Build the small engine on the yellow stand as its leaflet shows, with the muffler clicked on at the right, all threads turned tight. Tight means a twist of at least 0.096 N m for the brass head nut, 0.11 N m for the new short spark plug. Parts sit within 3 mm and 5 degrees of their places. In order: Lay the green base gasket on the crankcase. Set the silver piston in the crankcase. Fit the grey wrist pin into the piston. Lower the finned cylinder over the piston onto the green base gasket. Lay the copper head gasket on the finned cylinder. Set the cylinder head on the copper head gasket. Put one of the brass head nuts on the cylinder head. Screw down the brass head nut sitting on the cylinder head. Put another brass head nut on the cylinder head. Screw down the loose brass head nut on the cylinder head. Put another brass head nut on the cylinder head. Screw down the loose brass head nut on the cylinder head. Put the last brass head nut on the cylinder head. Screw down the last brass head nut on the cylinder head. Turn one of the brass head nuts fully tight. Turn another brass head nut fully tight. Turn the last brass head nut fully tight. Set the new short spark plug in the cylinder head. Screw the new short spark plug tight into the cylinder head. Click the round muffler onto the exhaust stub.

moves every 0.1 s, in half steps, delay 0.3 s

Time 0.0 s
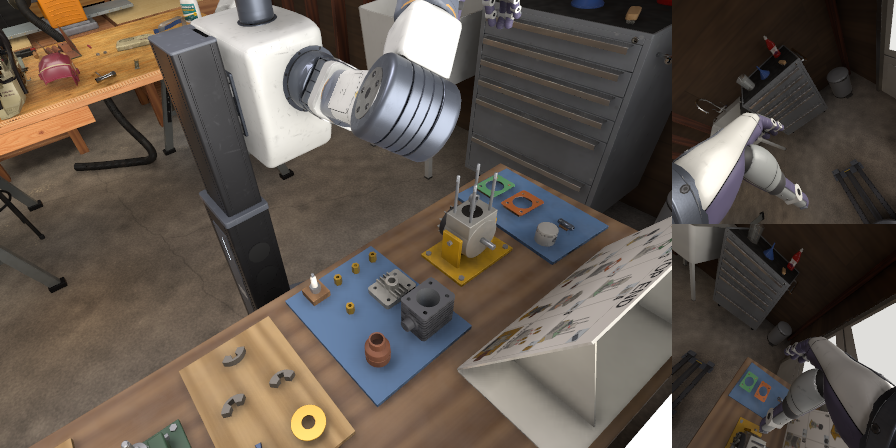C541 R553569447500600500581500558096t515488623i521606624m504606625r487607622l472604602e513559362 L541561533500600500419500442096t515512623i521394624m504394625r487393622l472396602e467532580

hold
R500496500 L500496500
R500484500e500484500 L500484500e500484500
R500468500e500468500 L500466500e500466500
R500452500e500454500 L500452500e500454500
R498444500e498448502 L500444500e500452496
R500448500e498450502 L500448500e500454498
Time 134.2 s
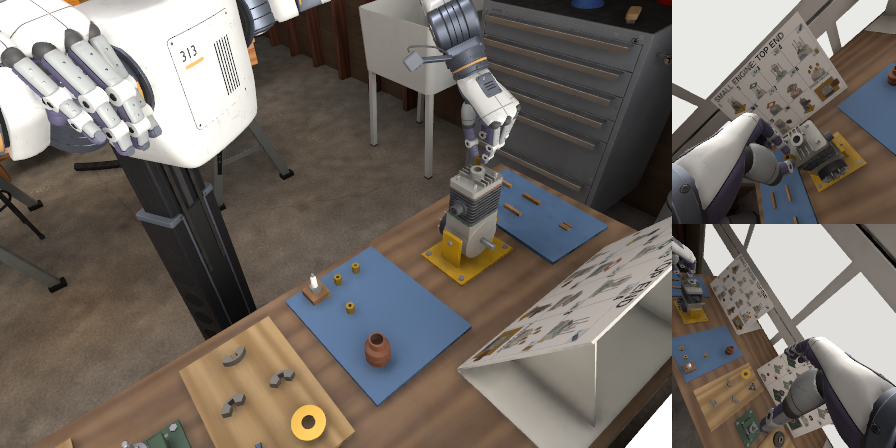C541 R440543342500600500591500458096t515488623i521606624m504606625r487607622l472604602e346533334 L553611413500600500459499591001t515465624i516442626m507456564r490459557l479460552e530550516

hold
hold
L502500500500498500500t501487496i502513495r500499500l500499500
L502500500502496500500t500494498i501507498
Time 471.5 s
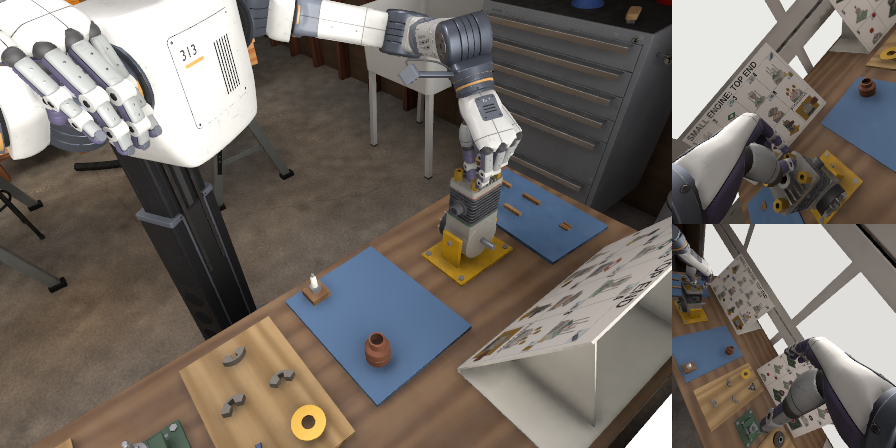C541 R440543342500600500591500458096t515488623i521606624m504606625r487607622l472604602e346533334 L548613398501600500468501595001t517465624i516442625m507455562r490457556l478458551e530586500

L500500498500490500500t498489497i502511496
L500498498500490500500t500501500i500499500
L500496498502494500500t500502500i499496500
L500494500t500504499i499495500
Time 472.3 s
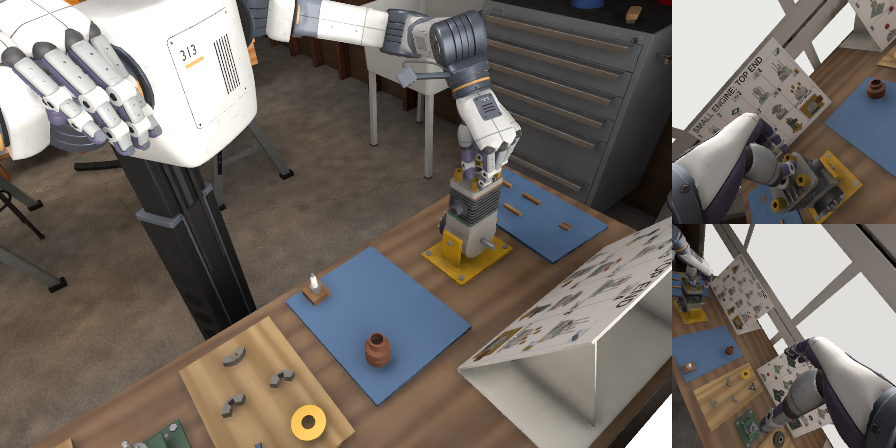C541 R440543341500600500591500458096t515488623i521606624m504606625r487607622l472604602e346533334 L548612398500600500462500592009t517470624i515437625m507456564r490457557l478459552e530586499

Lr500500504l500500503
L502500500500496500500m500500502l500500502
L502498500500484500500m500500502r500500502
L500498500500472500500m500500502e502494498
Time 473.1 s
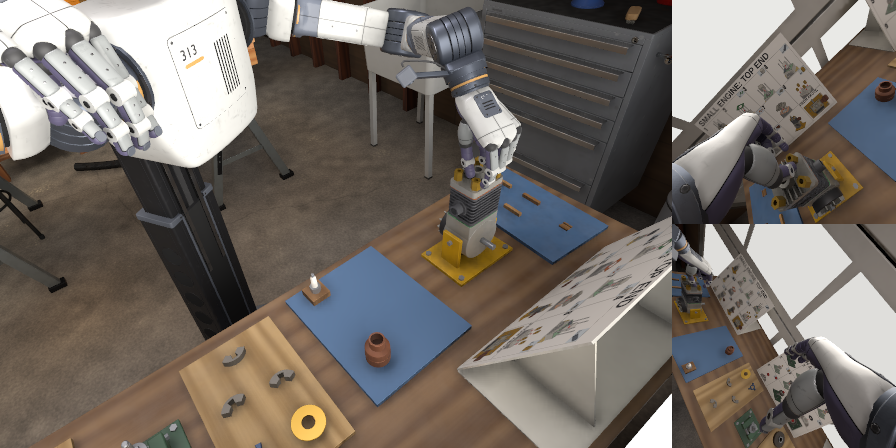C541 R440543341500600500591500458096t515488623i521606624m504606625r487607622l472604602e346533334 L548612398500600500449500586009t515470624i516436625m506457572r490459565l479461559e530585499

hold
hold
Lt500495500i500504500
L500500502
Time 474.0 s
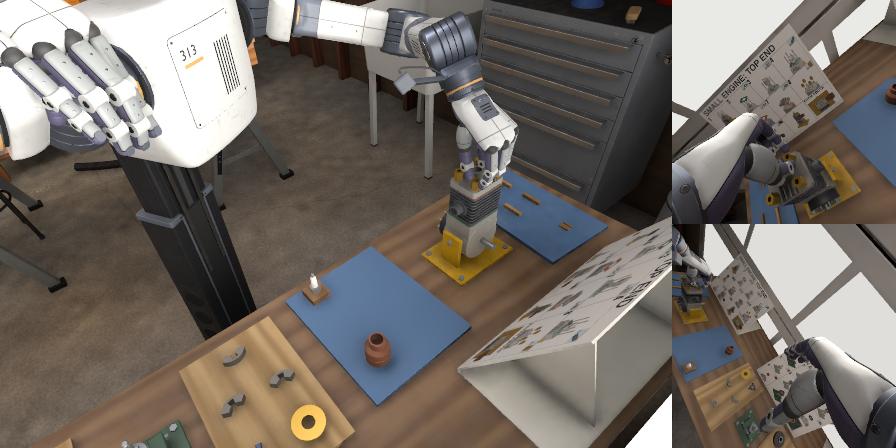C541 R440543342500600500591500458096t515488623i521606624m504606625r487607622l472604602e346533334 L548613398500600500446500584004t515467625i516440626m506457574r490460566l479461560e530585499

L498500500500514500500t505462481i507533480m500500497r500500497
L500500500498518500500t505460479i508536478m500500497r500500497l501500497
L500500500498520500500m500500497r500500497
L498500500500520500500m500500497r500500497l501499497
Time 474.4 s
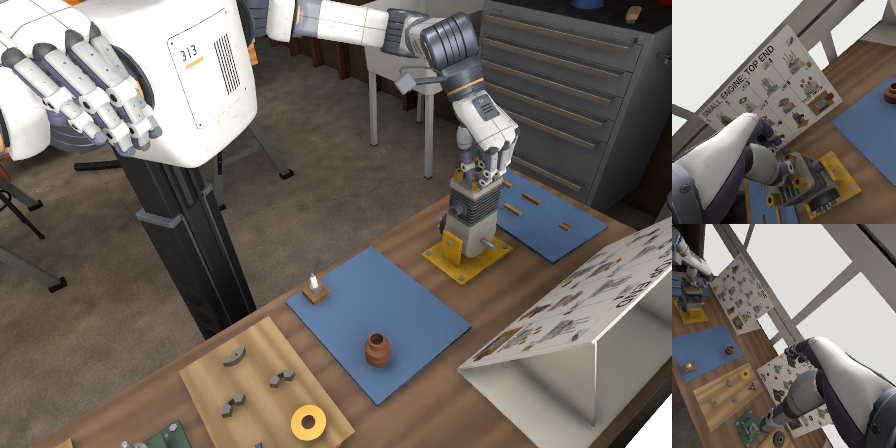C541 R440543342500600500591500458096t515488623i521606624m504606625r487607622l472604602e346533334 L548613398500600500452500588000t516465624i516443625m506457572r490460563l479461558e530585499

L498500498500518500500m500500497r500500497
L498500498500518500500m500500497r500500497l500500498
L498500498500520500500m500500497r500499497l500500498
L498500498500520500500
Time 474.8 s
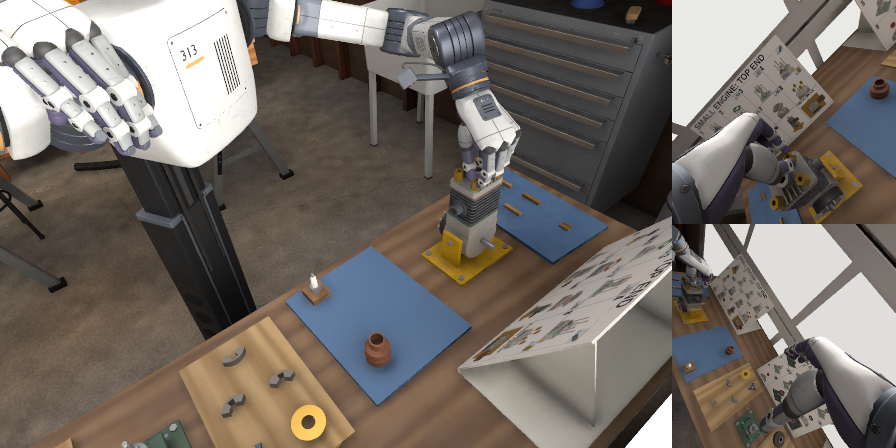C541 R440543342500600500591500458096t515488623i521606624m504606625r487607622l472604602e346533334 L548613398500600500463500593000t517465624i516443625m506456568r490460560l479460554e530586500

L496500498500520500500t501461479m500500497r500499498l500499498
L496500498500520500500
L496500498500520502500
L494500498500520502500m500499498r499499499l500499499
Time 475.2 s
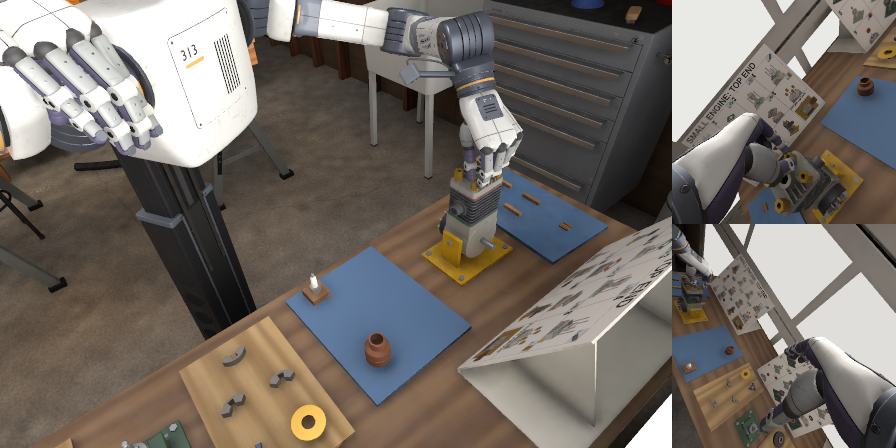C541 R440543342500600500591500458096t515488623i521606624m504606625r487607622l472604602e346533334 L548613398501600500476500597000t519465624i516443625m506456565r491459557l479459552e530585500

L494500498500520500500
L494500498500520500500t498462479r499499499
L494500498500520500500
L494500498500520500500
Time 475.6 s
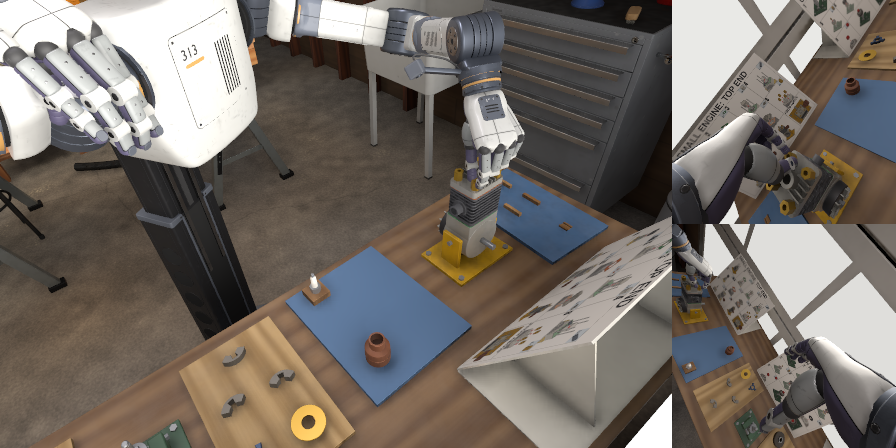C541 R440543342500600500591500458096t515488623i521606624m504606625r487607622l472604602e346533334 L549613398500600500489500599000t521464624i516443625m507455562r490458556l478458551e530585500

L492498500500520500500t495462479i508537477r500499500
hold
L492500498500504502500
L494500498500488502500
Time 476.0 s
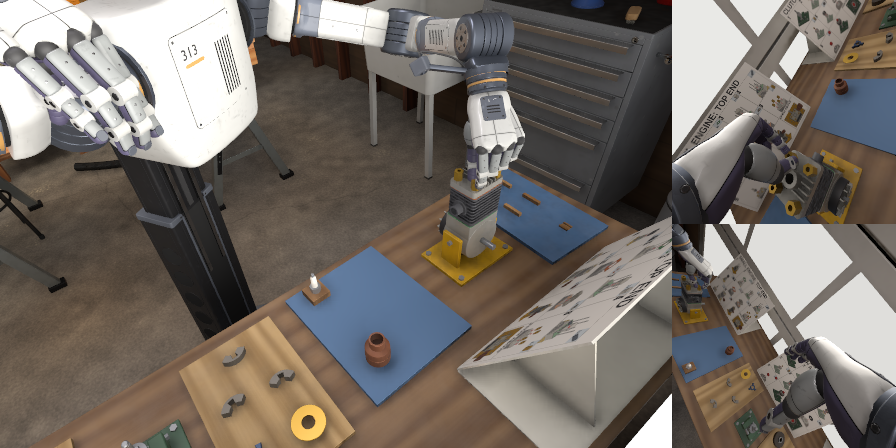C541 R440543342500600500591500458096t515488623i521606624m504606625r487607622l472604602e346533334 L549613398501600500501500600000t522464624i516442625m507455562r490458556l478458551e530585499

L494500498500476500500t493463480
L494500498502468500500e502492510
L496500498502468500500
L496500498500480500500
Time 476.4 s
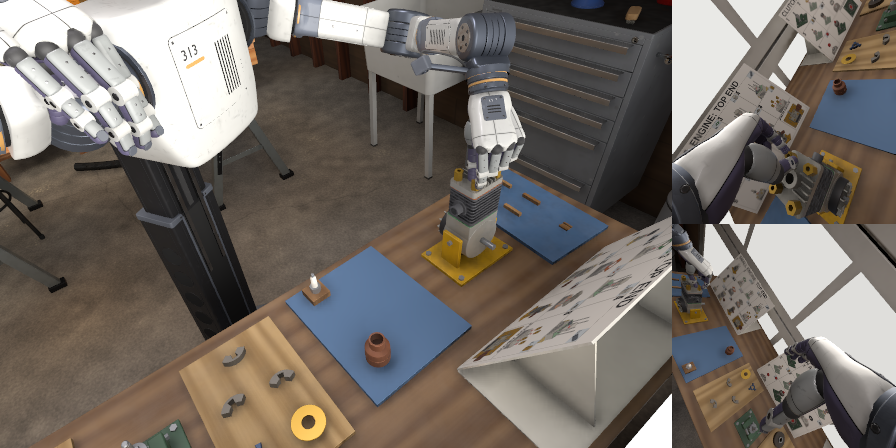C541 R440543342500600500591500458096t515488623i521606624m504606625r487607622l472604602e346533334 L548613398500600499491501600000t520464624i516442625m507455562r490457556l478458551e530586499

hold
hold
L498500498500494500500t498471486i506530484
L498500498500490500500t498490496i502511496
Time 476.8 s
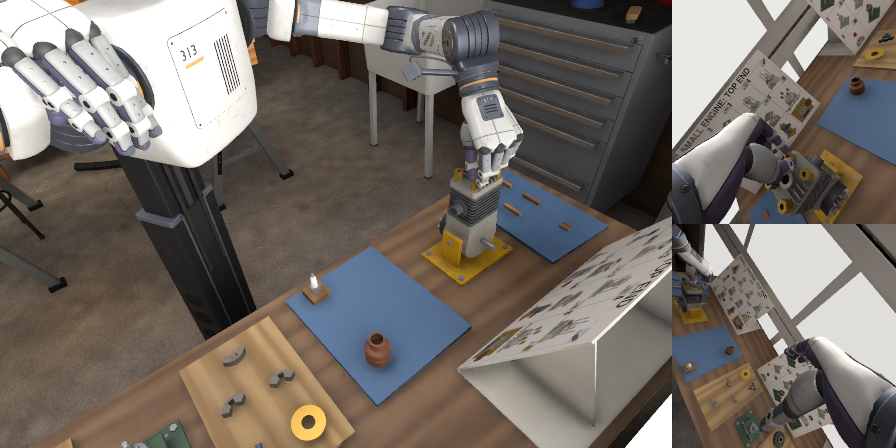C541 R440543342500600500591500458096t515488623i521606624m504606625r487607622l472604602e346533334 L548613398500600500479500598000t518464624i516442625m507455562r490457556l478458551e530585500

L498498498500490500500t500501500i500499500
L498496498500494500500t500503500i500497500
L500494498500496500500t500504500i499495500
L500492498
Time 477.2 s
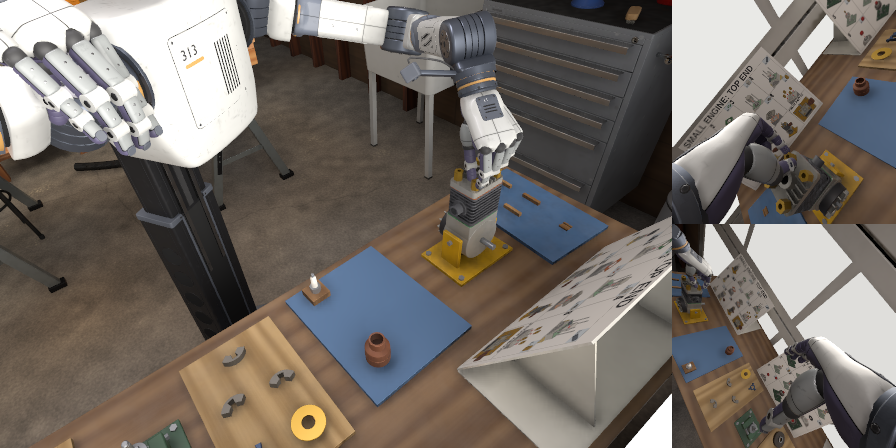C541 R440543342500600500591500458096t515488623i521606624m504606625r487607622l472604602e346533334 L548613398500600500474500597003t518466624i516441625m507455562r490457556l478458551e530585501

Li500499500
Lt499501500i500499500m500501504r500502503l500501503
Lt498501500r500503504
Lm500501508r500500505l501502506
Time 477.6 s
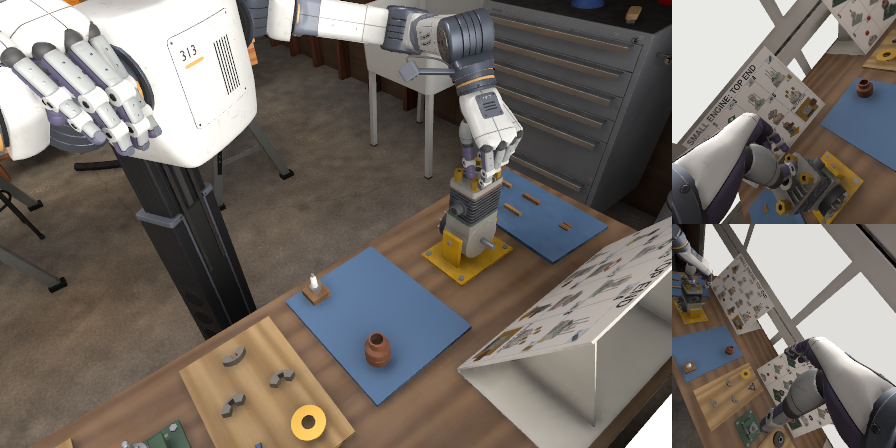C541 R440543341500600500591500458096t515488623i521606624m504606625r487607622l472604602e346533334 L548612398500600500472501596009t518470624i515437625m507455562r490457556l478458551e530584500

L500500500500496500500t498500500m500500505r500500504
L500498500500480500500r500500502l500500503
L500498502500464500500m500500502r500500502l500500502
L500504500500468500500m500500502r500500502
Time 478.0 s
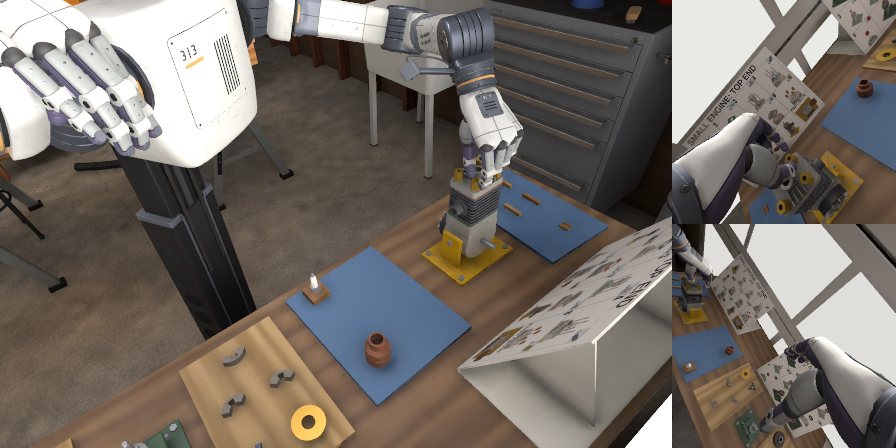C541 R440543341500600500591500458096t515488623i521606624m504606625r487607622l472604602e346533334 L548612398500600500471501596009t516470624i515436625m507457570r490459562l479461557e530584500

L500510500500480500500m500500502r500500502
L500510500m500500502r500500502l501500501
L500504500500496500500m499500502
Lr500501501
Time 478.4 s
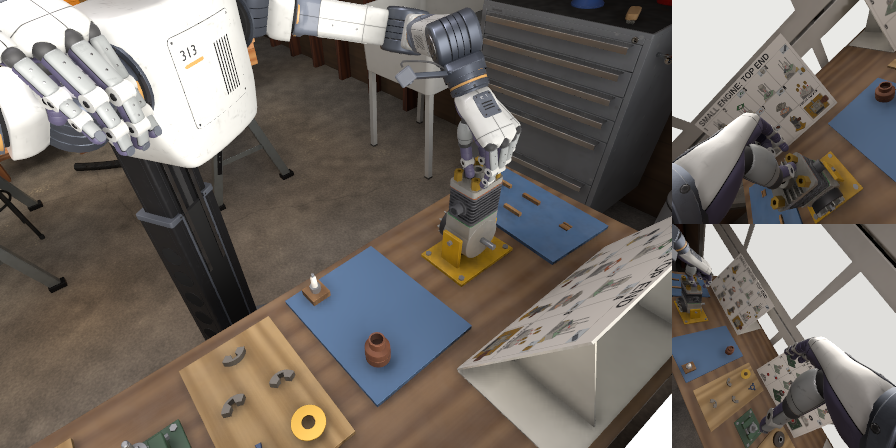C541 R440543341500600500591500458096t515488623i521606624m504606625r487607622l472604602e346533334 L548613398500600500452501588009t515470624i515436625m507457572r490459564l478461559e530585500

Lr500501501
Lt500496500i500504500
Lm500500501
L500500502t500496500i500505500
Lt500501500i501505500
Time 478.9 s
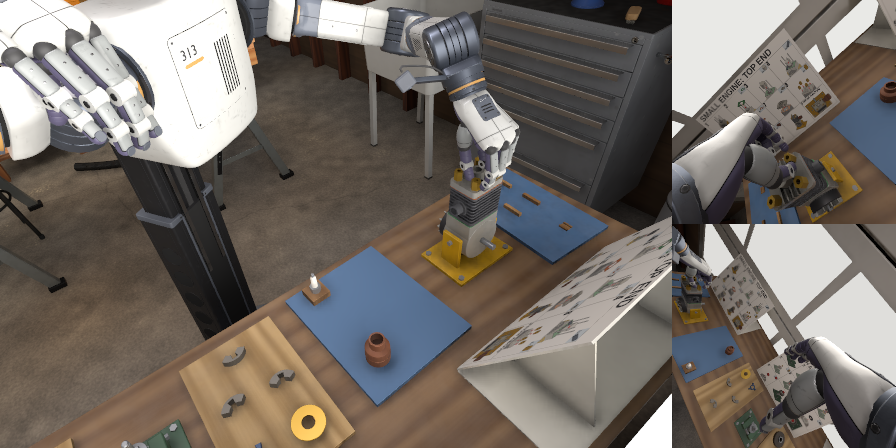C541 R440543341500600500591500458096t515488623i521606624m504606625r487607622l472604602e346533334 L548613398500600500451501587009t515470624i515436625m506457573r490460566l479461559e530585500

Li501505500
Lt500492498i501508497
L500500500502502500500t502476492i504522490m500500497r500500498l500500498
L500500500502508500500t505464482i507533480r500500497
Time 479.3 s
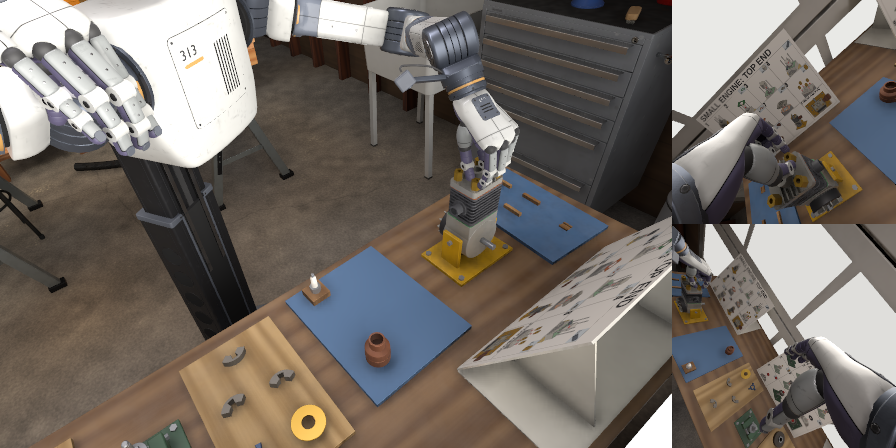C541 R440543341500600500591500458096t515488623i521606624m504606625r487607622l472604602e346533334 L548613398500600500451501587004t515468624i516441626m506457574r490460566l479461559e530585500

L500500500500514500500t505462480i508536478m500500497r500500497l501500497
L500500500498518500500t505462480i508536478m500500497r500500497
L498498500500520500500m500500497r500500497l501500498
L498500500500520500500m500500497r500500497l500500498
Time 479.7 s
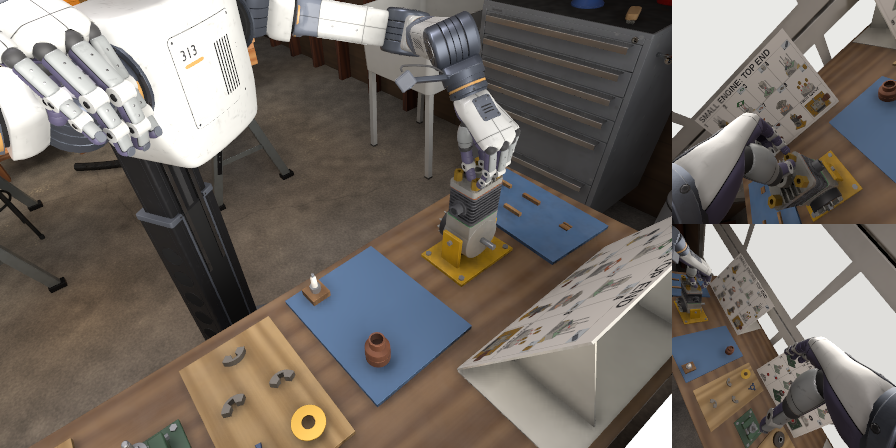C541 R440543341500600500591500458096t515488623i521606624m504606625r487607622l472604602e346533334 L548613398500600501455500589000t516465624i516443625m506457572r490460564l479461558e530585500

L498500498500520500500m500500497r500500497l500500498
L498500500500518502500
L496500500500518502500t502462480m500500497r500499497l500499498
L496500498500520500500
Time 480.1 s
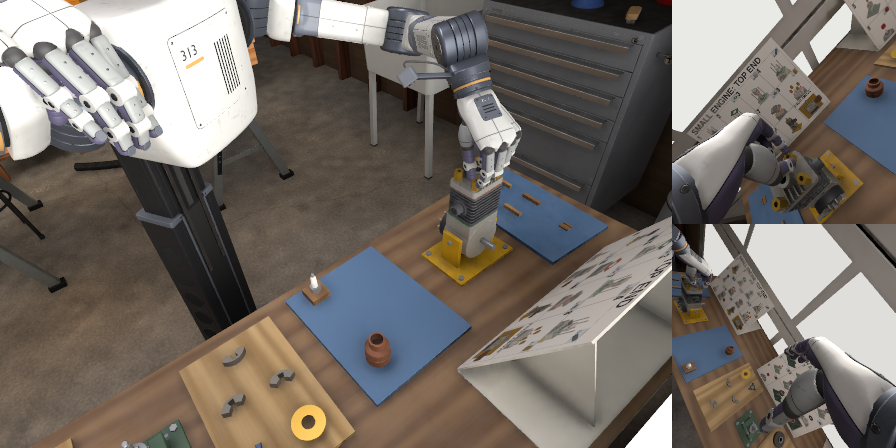C541 R440543341500600500591500458096t515488623i521606624m504606625r487607622l472604602e346533334 L548613398501600500467500594000t517465624i516443625m506456568r490460560l479460555e530585500

L496500498500520500500t501463480i508537477m500500497l500499498
L496500500500520500500
L494500500500520500500t499463480m500499498r500499499l500499499
L494500498500520500500
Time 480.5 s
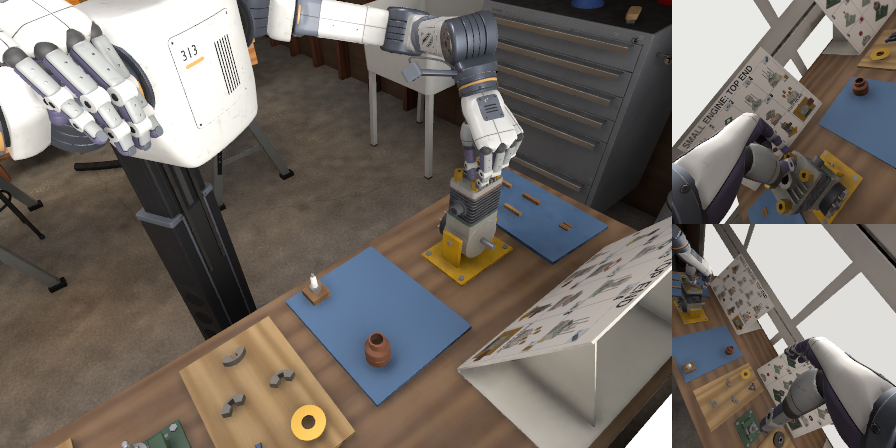C541 R440543342500600500591500458096t515488623i521606624m504606625r487607622l472604602e346533334 L548613398500600500481500598000t519465624i516443625m506456565r490459557l479459552e530585500

L494500498500520500500
L494500500500520502500r499498499e502494494
L494500500500520502500
Lt496463480
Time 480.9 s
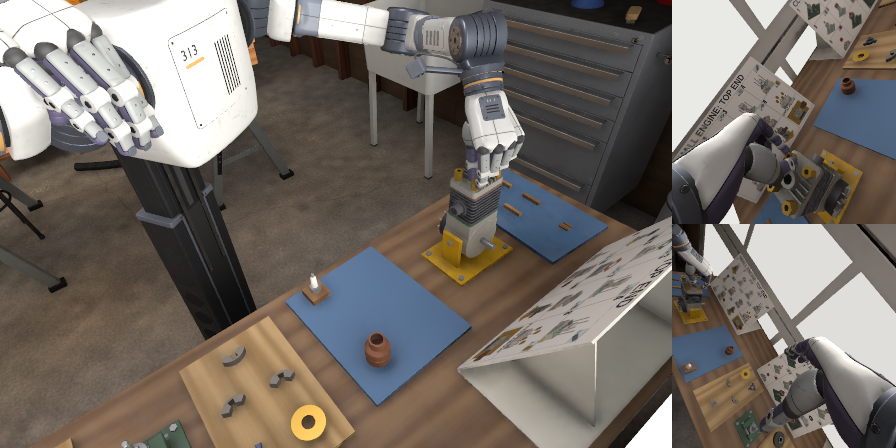C541 R440543342500600500591500458096t515488623i521606624m504606625r487607622l472604602e346533334 L548613398500600500492500600001t520465624i516443625m506455563r490459556l478458551e530585499

hold
L492500500502490500500
L494500500502476500500t494463480
L494500500500468500500
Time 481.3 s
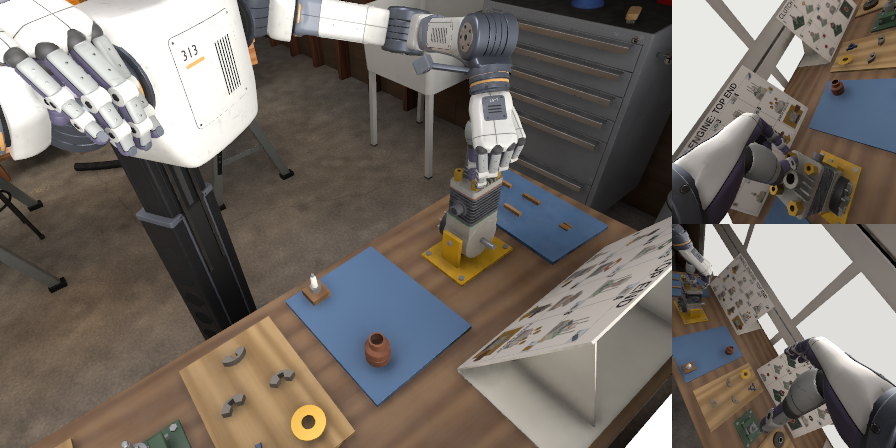C541 R440543341500600500591500458096t515488623i521606624m504606625r487607622l472604602e346533334 L549613398500600499502501600000t522464624i516443625m506455563r490457556l478458551e531584499

L494500500500468500500
L496500498500478500500
hold
Lt496463480i508538476
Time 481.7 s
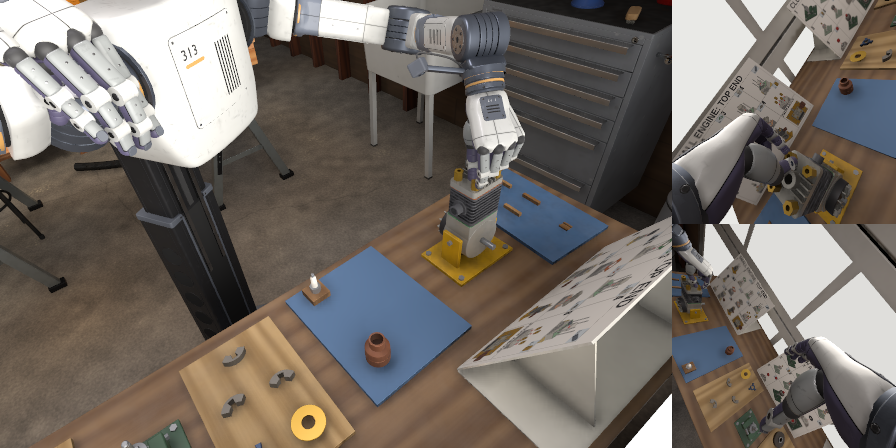C541 R440543342500600500591500458096t515488623i521606624m504606625r487607622l472604602e346533334 L548613398500600500483500598001t519464624i516442625m506455563r490457556l478458551e530584500

hold
Lt498472487i506530484
L498500498500496500500t498490497i502511496
L498500498500490500500t500501500i500499500
L498498500500490500500t500502500i499497500
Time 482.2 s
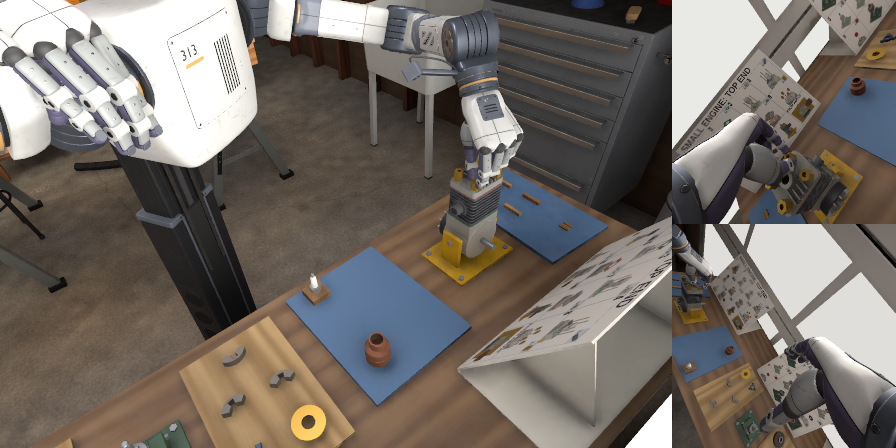C541 R440543342500600500591500458096t515488623i521606624m504606625r487607622l472604602e346533334 L548613398500600500478500598001t518465624i516443625m506455563r490457556l478458551e530584500

L498498500500492500500t500503500i499496500
L500494500i500497500
L502492500
Lt499501500i500499500m500502503r500501504l501502502
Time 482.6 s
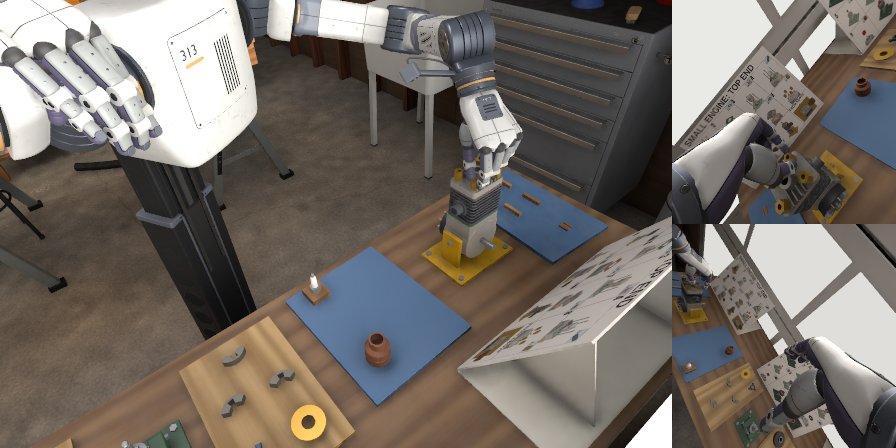C541 R440543341500600500591500458096t515488623i521606624m504606625r487607622l472604602e346533334 L548613398500600500473500596006t518468624i515439625m506455563r490457556l478458551e530584501

Lt498501500m500503505l501502503
Li500499500m500501507r500502507l500502505
Ll500501504
L498500500502498500500t499500500m500500503r500499503
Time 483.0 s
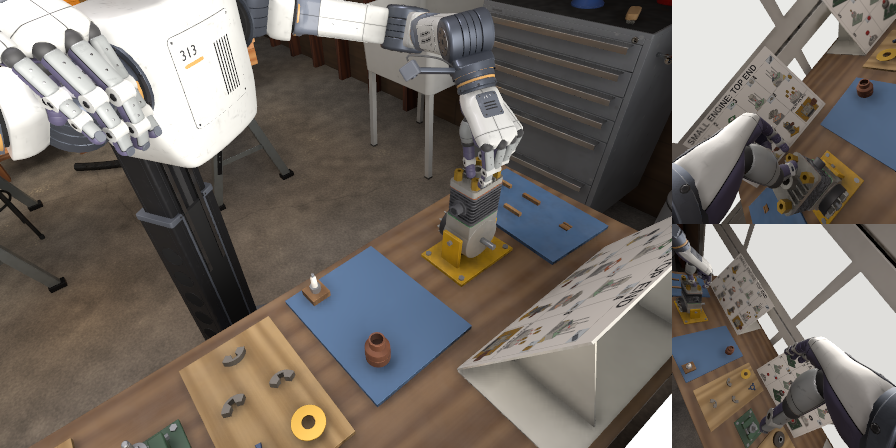C541 R440543341500600500591500458096t515488623i521606624m504606625r487607622l472604602e346533334 L548612398500600500472500596007t517470624i516437625m506458567r490458559l479460554e531584500

L496492504500484500500m500500502r500500502l501500502
L492486512500468500500m500500502r500500502
L488488518500454500500m500500502l500500502
L485494520500448500500m500500502
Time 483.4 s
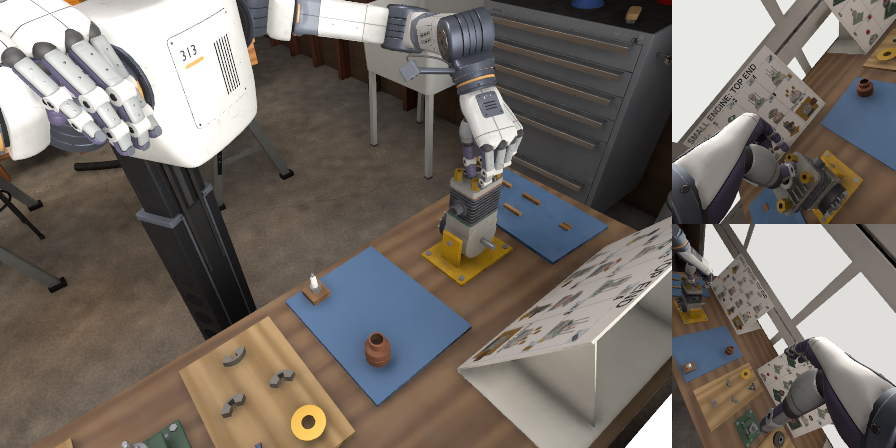C541 R440543341500600500591500458096t515488623i521606624m504606625r487607622l472604602e346533334 L548611398500600500468500595008t516470624i516436625m506458571r490459564l478461557e531584500

L485498520500446500500m500499502r500501501l500500501e502494502
L487500522500444500500
L487502520500442500500
L486504518500448500500
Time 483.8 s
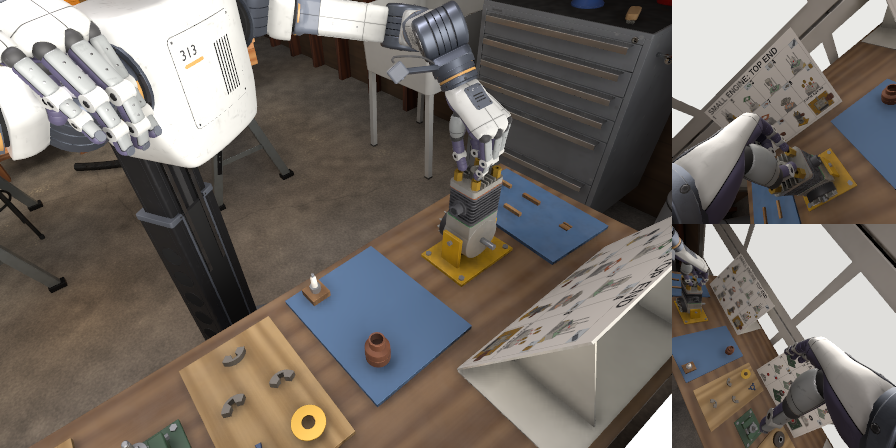C541 R440543342500600500591500458096t515488623i521606624m504606625r487607622l472604602e346533334 L545610403500600500434500575008t515470624i516436625m506457574r490460566l478461559e531583502

L490512512500466500500
L494522506502484500500
L498518502
hold
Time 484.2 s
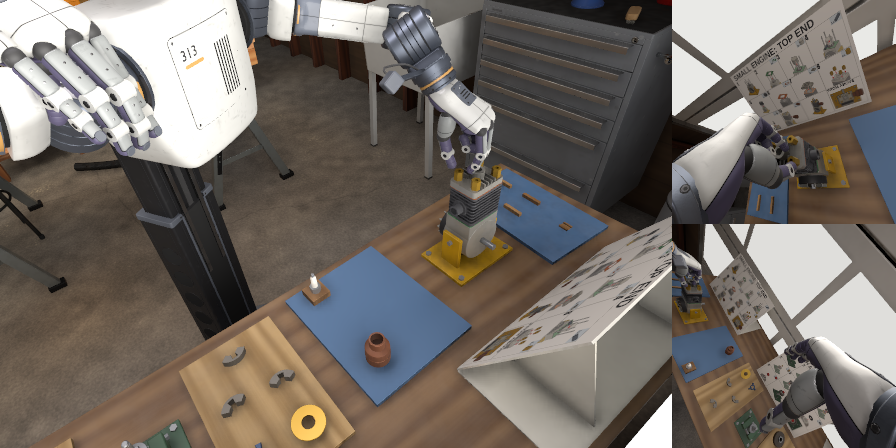C541 R440543341500600500591500458096t515488623i521606624m504606625r487607622l472604602e346533334 L543611406500600499414501552008t515470624i516436625m506457574r490460566l478461559e531584500

hold
Li499500500
Lt500496500i500504500
hold
L502502500t499496500i500505500
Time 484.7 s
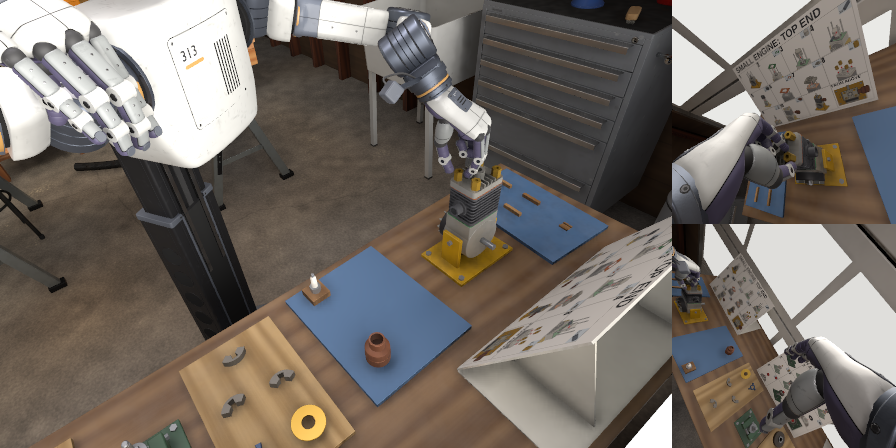C541 R440543341500600500591500458096t515488623i521606624m504606625r487607622l472604602e346533334 L542613406500600500414500551008t515470624i515436625m506457574r490460566l478461559e530585499

Lt499496500i500505500
Lt500494498i501507498
Lt503478492i504521491m500500497r500499498l501499498
Lt505465482i507533481r500500497
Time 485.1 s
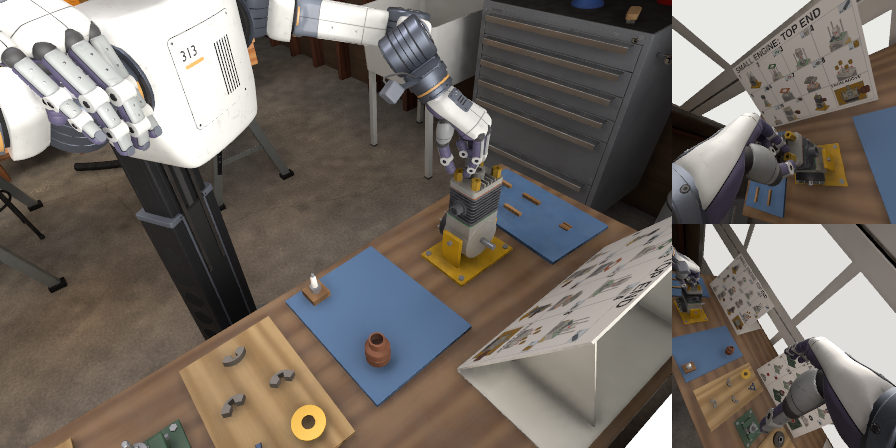C541 R440543341500600500591500458096t515488623i521606624m504606625r487607622l472604602e346533334 L543613406500600500414500551003t515466625i516441626m506457574r490460566l478461559e530585499

L500500500498508502500t505462479i507536478m500500497r500500497l501500497
L498498500498516500500t505461479i507536478m500500497r500500497l501500498
L500498498500518500500m500500497r500500497l500500498
L500498498500518500500m500500497r500500497l500500498
L500498498500520500500m500500497r500500497l500500498
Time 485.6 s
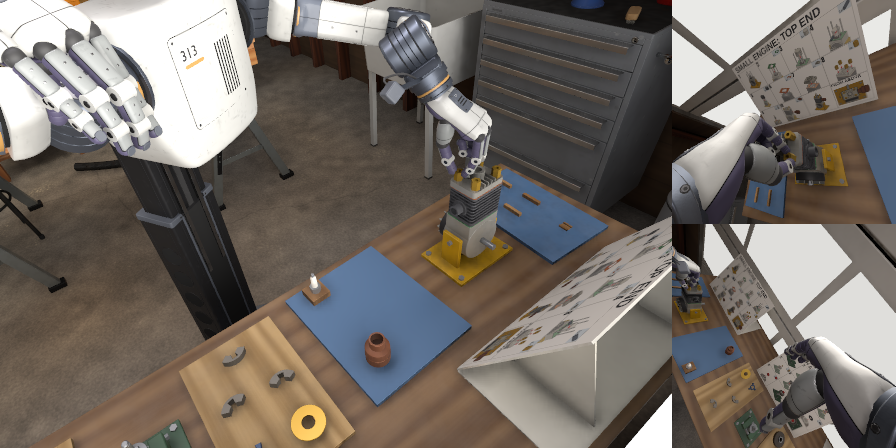C541 R440543341500600500591500458096t515488623i521606624m504606625r487607622l472604602e346533334 L543613406500600500417500555000t516464624i516442625m506456570r490460562l479461556e530585501

L498500498500520500500
L498500498500518500500m500500497r500499497l500499498
L500498498500518500500
L500498498500520500500
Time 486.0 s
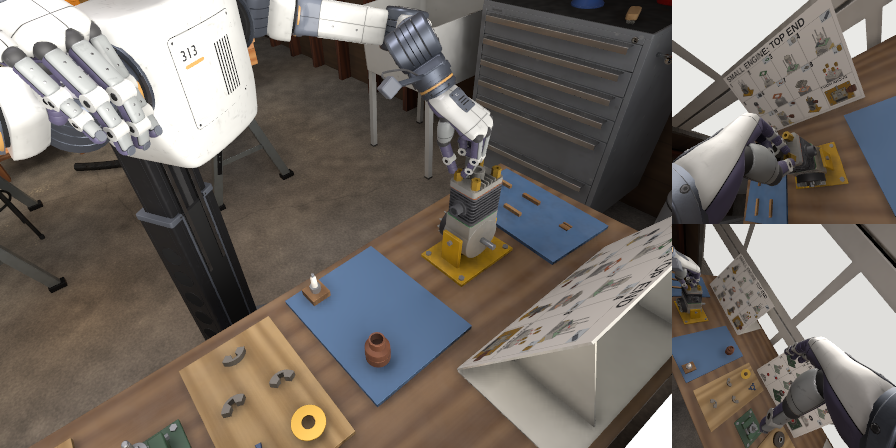C541 R440543342500600500591500458096t515488623i521606624m504606625r487607622l472604602e346533334 L543613406500600500424500565000t516465624i516443625m507456567r490460559l479460554e530585503

L498498498500520500500m500499498r500499499l500499499
L498500498498520500500
L498500498498520500500
L498498498500520502500r499499499l500499499
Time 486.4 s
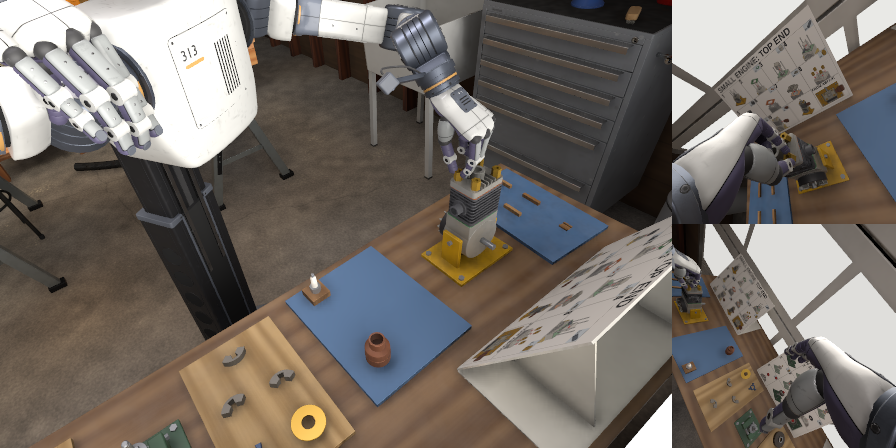C541 R440543342500600500591500458096t515488623i521606624m504606625r487607622l472604602e346533334 L543613406500600500434500576000t516465624i516443625m507456564r490459557l478459552e530585505

L498498498500518500500
L498498498500518500500e502490508
L498498498500520500500
L498500498500520500500
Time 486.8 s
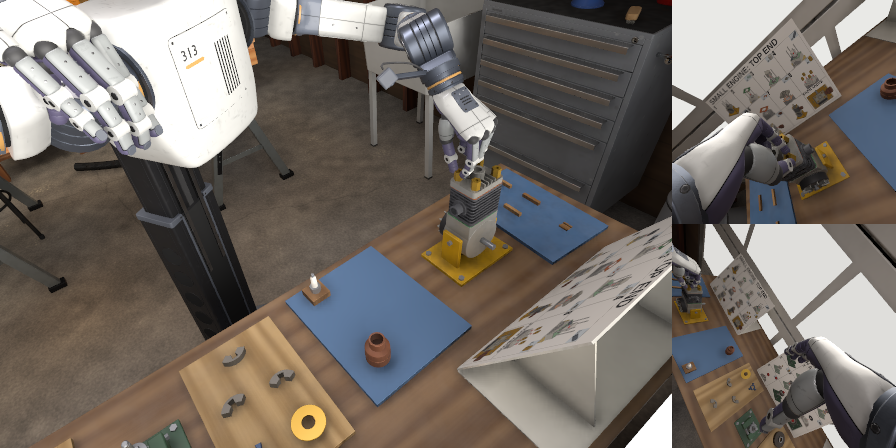C541 R440543342500600500591500458096t515488623i521606624m504606625r487607622l472604602e346533334 L543613406500600500445500584001t517465624i516443625m507455563r490458556l478458551e530585507

L498498498500518500500
L496498498500512500500
L496500498500502500500
L496500498500488500500
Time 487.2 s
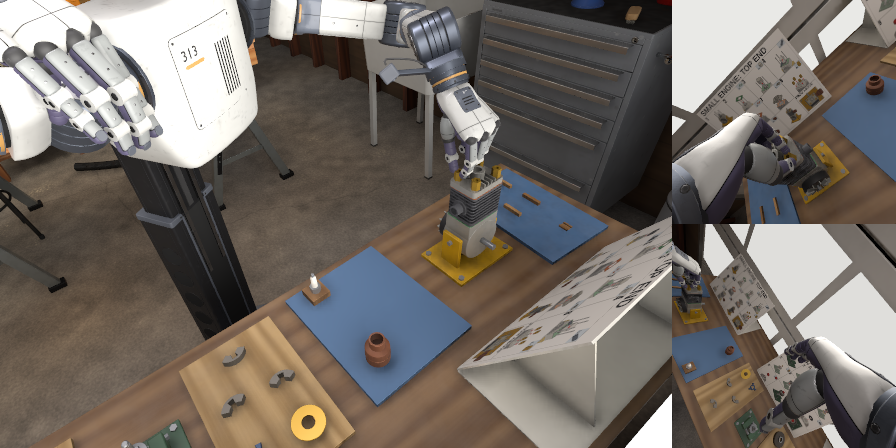C541 R440543342500600500591500458096t515488623i521606624m504606625r487607622l472604602e346533334 L543613406500600500457500590001t518465624i516443625m507455563r490458556l478458551e530583509

L496500498500474502500
L498500498500468502500
L498500498500468500500
L498498498500478500500
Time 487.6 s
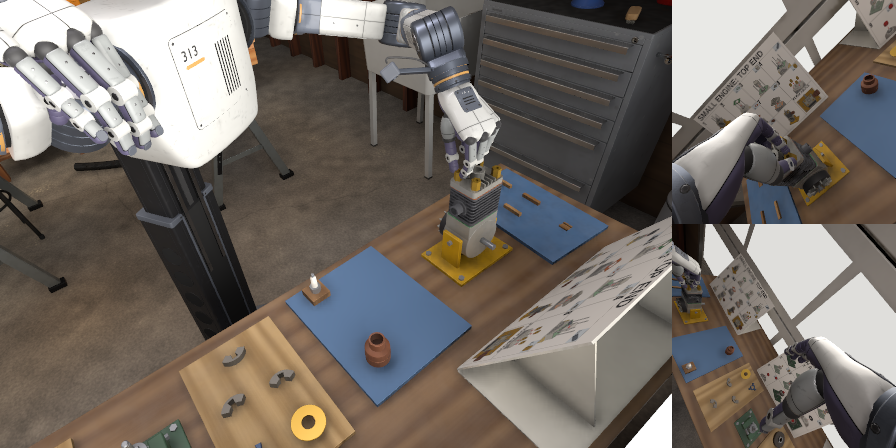C541 R440543342500600500591500458096t515488623i521606624m504606625r487607622l472604602e346533334 L543613406500600500451500587001t518465624i516443625m507455563r490458556l478458551e530584508

hold
hold
hold
L500500500500494500500t502479492i504520492
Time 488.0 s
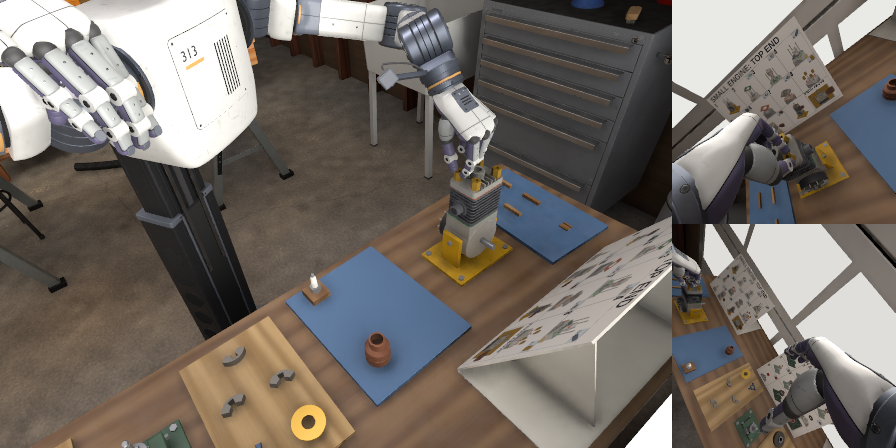C541 R440543342500600500591500458096t515488623i521606624m504606625r487607622l472604602e346533334 L543613406500600500438500579001t516465624i516443625m507455563r490458556l478458551e530584506

L500500500500488500500t500501500i500501500
L498498498500488500500t500502500i496498500
L500496500t501504500i492494500
L502496502502496500500t501504500i497496499
